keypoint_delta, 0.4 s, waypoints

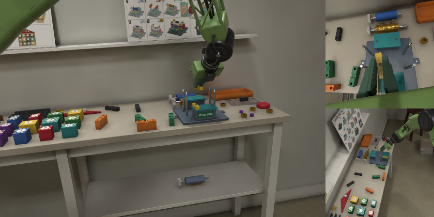R 128 250 1013, -24 73 64, 94 0 35, 13. Base. Camera 382, -2 32 95, 100 5 0

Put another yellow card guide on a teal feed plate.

R535536460541490526520491509 B500500500
